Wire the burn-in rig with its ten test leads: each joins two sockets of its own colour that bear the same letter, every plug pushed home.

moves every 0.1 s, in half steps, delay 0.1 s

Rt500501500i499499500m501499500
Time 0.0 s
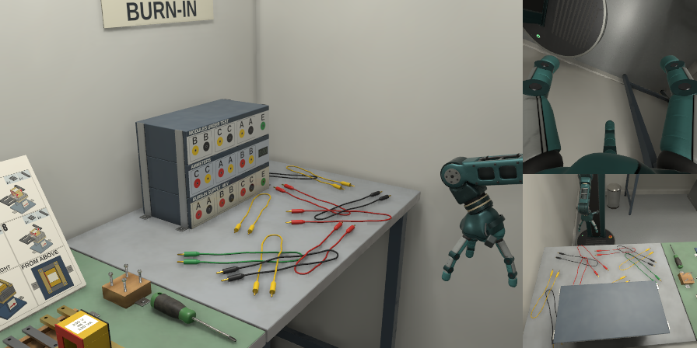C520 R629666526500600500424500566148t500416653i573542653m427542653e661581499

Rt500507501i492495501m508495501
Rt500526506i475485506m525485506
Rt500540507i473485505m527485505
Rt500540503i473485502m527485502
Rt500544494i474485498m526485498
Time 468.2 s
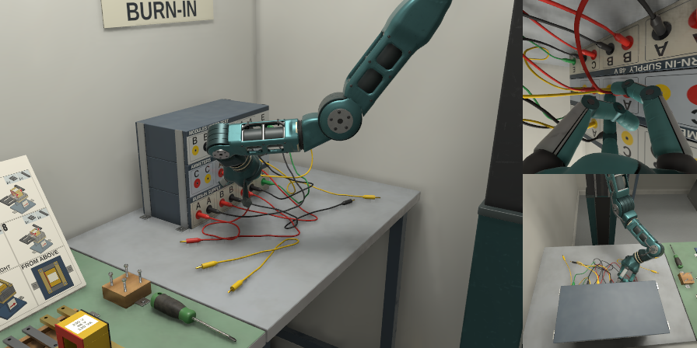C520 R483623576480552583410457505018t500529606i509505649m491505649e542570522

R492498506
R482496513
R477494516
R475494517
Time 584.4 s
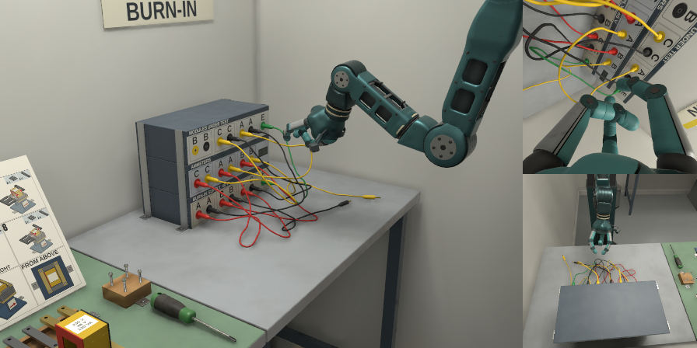C520 R525598574440551561462414534030t500529606i517510652m483510652e600582510

R581538524499506503500
R575544534498506501500
R565550541494506496500
R556558546490508489500
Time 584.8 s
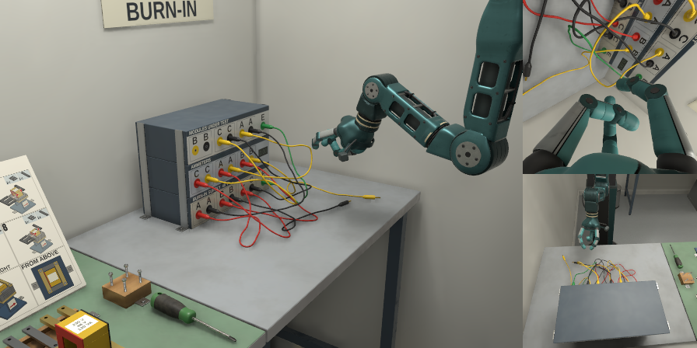C520 R543606579440550563466413536030t500530606i517510652m483510652e611584502

R547564546486506485500
R542570544480506483500
R533576539477506480500
R524582535476502479500
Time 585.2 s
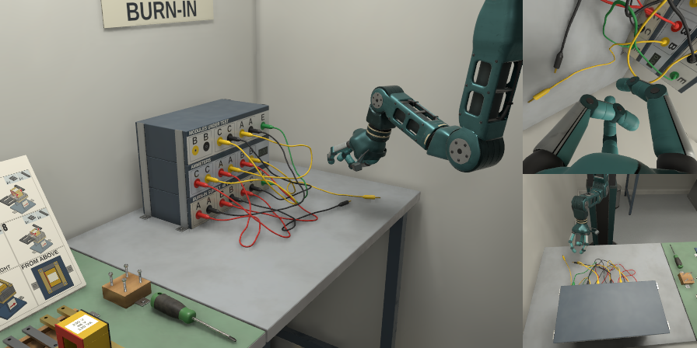C520 R554620589448562559460422547030t500530606i517510652m483510652e609583507

R511584530475500477500
R497582526475500477500
R493560517479502481500
R496528504
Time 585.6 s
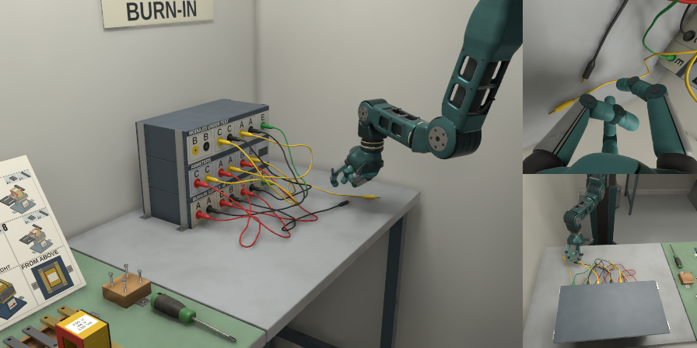C520 R557639596460579546449439560030t500530606i517510652m483510652e602580522

hold
hold
R502498499
R501510502499500498500
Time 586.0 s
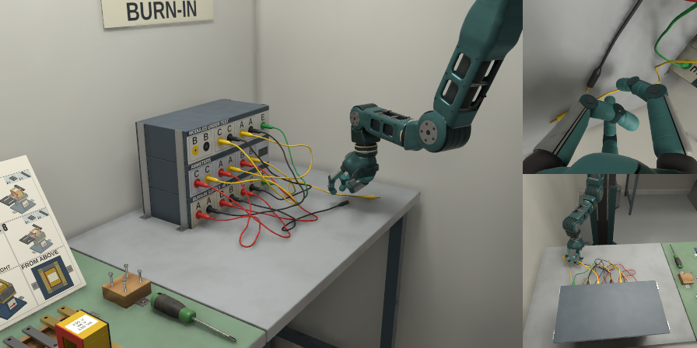C520 R557643596464583543447444563030t500530606i517510652m483510652e600579525

R497528504496500497500
R496536502
R500530500
R506518495500498500500
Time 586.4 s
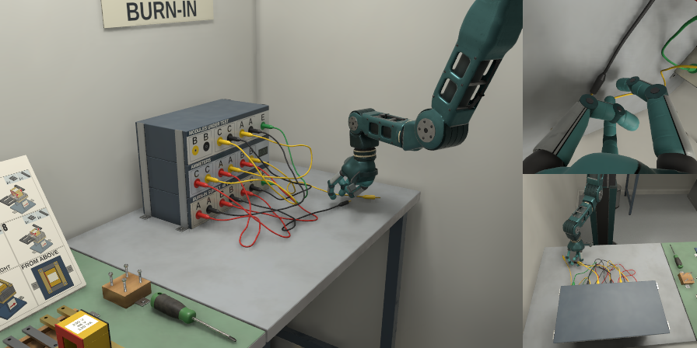C520 R557648597465584542446445564030t500529606i517510652m483510652e599578527

R514506484500494500500
R527500473500486500500
R537500466500480500500
R541500461500474500500
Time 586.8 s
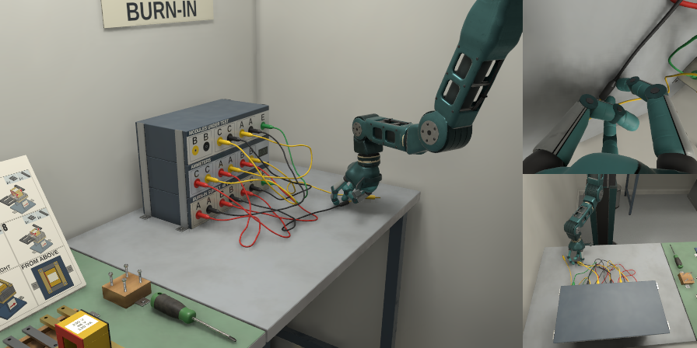C520 R559650594463584540444445562030t500530606i517510652m483510652e601579524

R544500458500470500500
R542500459500470500500
R538500463500474500500
R527502473500482500500
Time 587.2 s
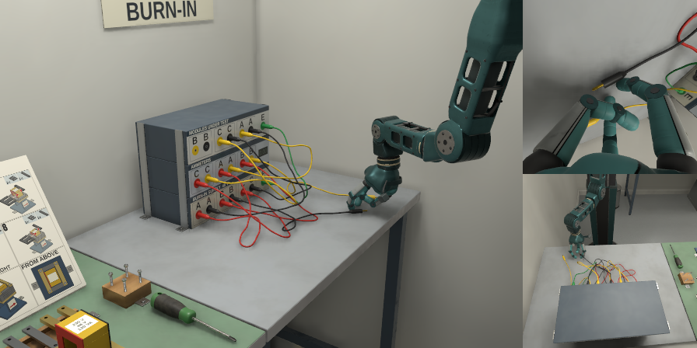C520 R569650584455584531431445548030t500529606i517510652m483510652e607582515

R512502487
R502500499
hold
hold
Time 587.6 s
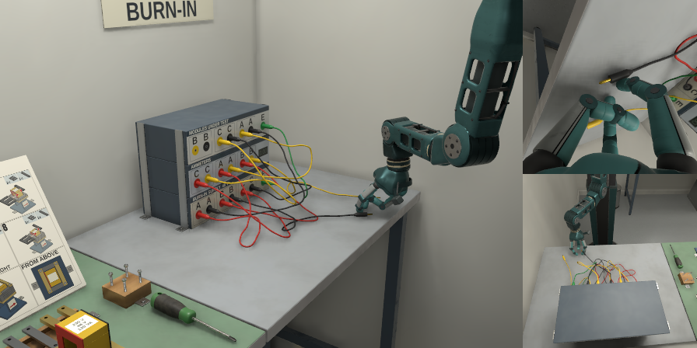C520 R572650581452584527428445542030t500530606i517510652m483510652e609583511

hold
hold
R503480496500520500500
R504462491499542498500
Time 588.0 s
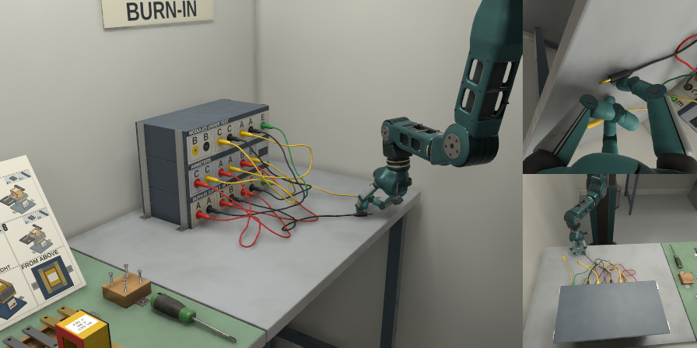C520 R572650581453584527428445542030t500530606i517510652m483510652e609583511

R503466487499552498500
R500480487500554500500
R499490485500556500500
R498492487500556500500
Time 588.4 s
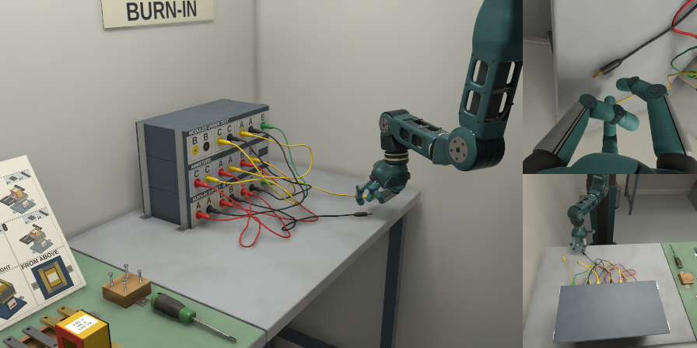C520 R573643579466584542447446565030t500530606i517510652m483510652e611583506

R496494488498556501500
R495496489498556501500
R493498490498554501500
R492500493498554501500
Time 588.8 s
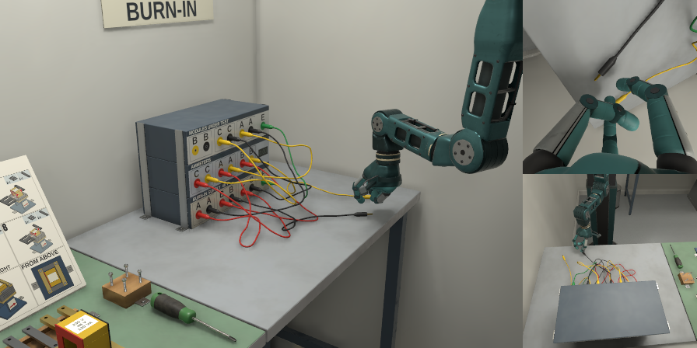C520 R573642576486585552478447582030t500530606i517510652m483510652e611583504

R491500496499556498500
R491500496499556498500
R491500496498556501500
R490500498499556503500
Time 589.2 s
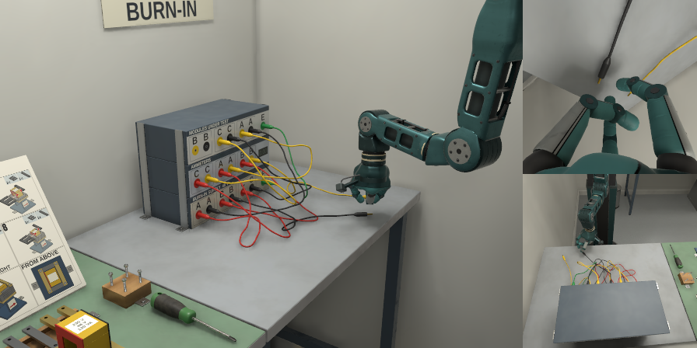C520 R572642575509585552513447584030t500529606i517510652m483510652e608583507

R490502498498554501500
R490502498498554501500
R491500500500556500500
R492500502501556502500
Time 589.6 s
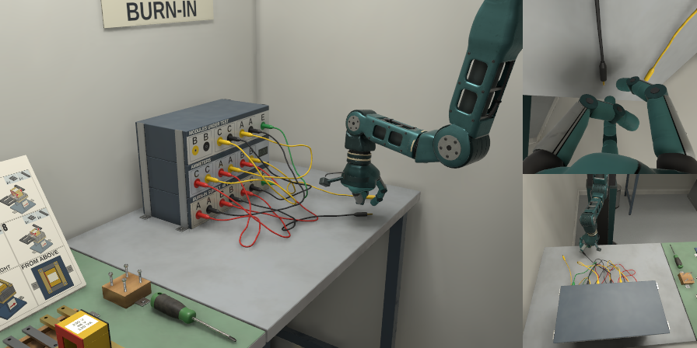C520 R570642574529585543547448572030t500530606i517510652m483510652e604582511

R492502502501554502500
R490502503498554501500
R488502504498556501500
R486504507500556500500
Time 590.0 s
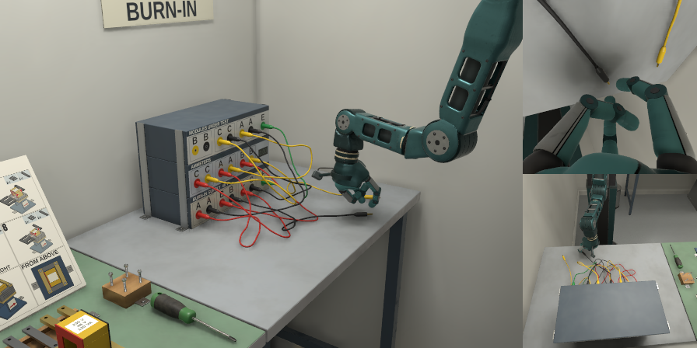C520 R569643574544586527572448546030t500529606i517510652m483510652e599581517

R487506509500554500500
R488504508501550502500
R494502505503532501500
R498500501
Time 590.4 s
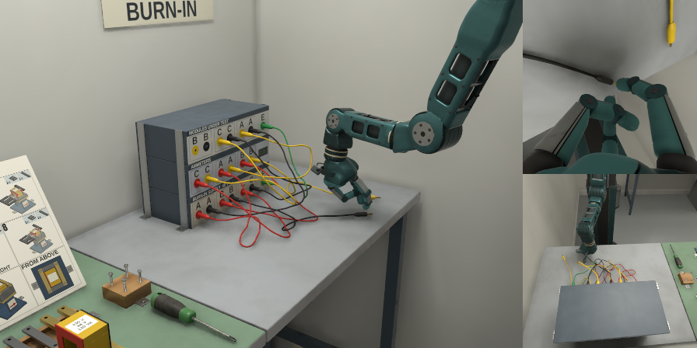C520 R566644575551586508585449513030t500530606i517510652m483510652e594578523

R499498498500500500500
hold
R498502501
R491518500500500500500
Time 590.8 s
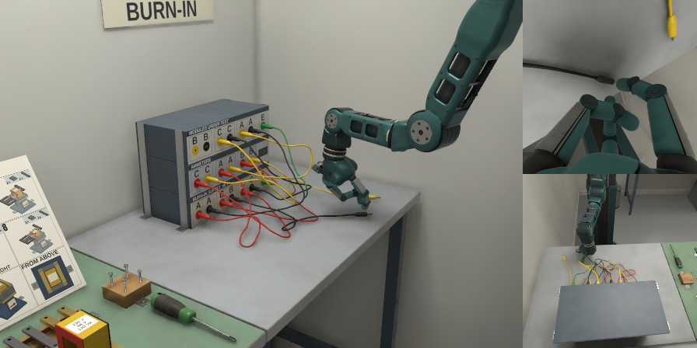C520 R566644575551586505585448509030t500530606i517510652m483510652e593578524

R485530496500502500500
R489528496
R497520499
R500510500
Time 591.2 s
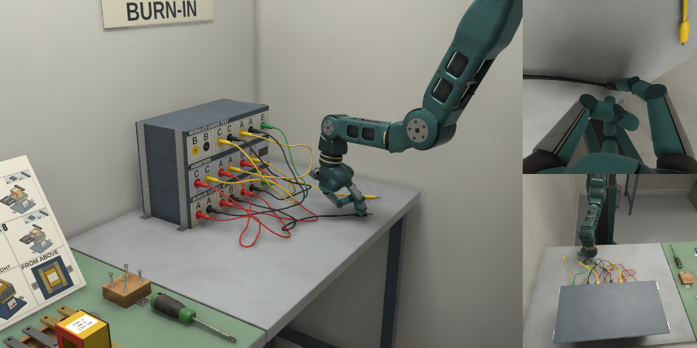C520 R563649575552585505585448508030t500530606i517510652m483510652e591577525

R500504500
hold
hold
hold
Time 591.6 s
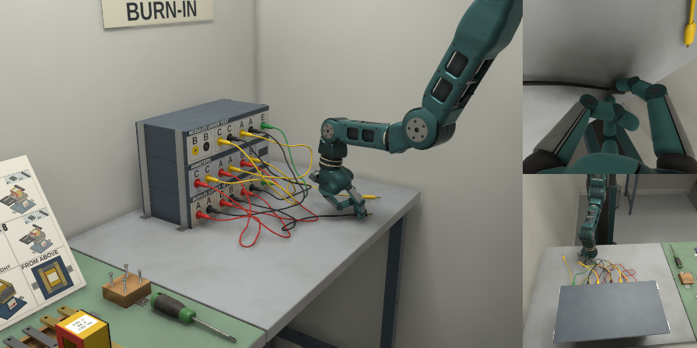C520 R563650575551586505585448508030t500530606i517510652m483510652e591577525

hold
Ri492495500m509495500
Ri478487486m522487486
Ri478487486m522487486
Ri479488484m521488484
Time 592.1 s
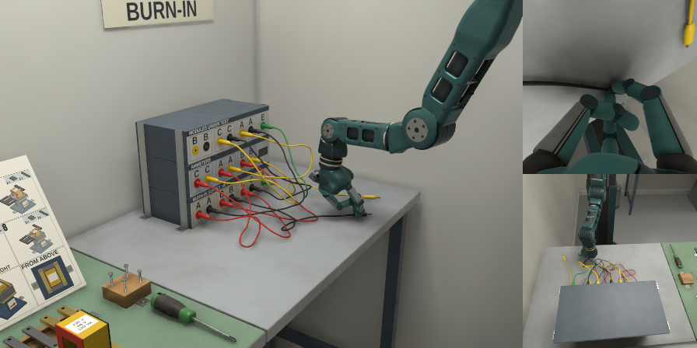C520 R563650575551586505585448508019t500530606i511506651m490506650e591577525

Ri479488484m521488484
hold
hold
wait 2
R500492500
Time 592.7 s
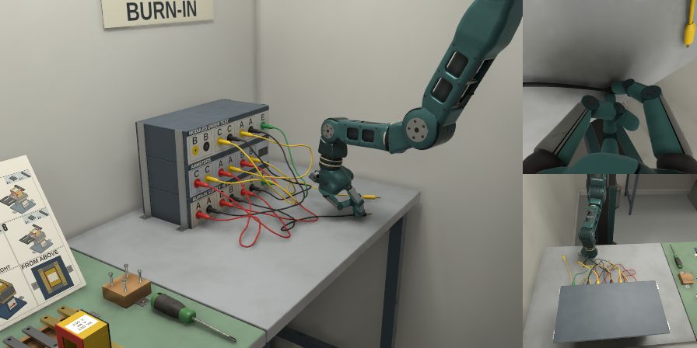C520 R563650575551586505585448508019t500530606i511506650m490506650e591577525

R501482497500498500500
R504472491501484497500
R508468485501470493500
R508470480501464493500
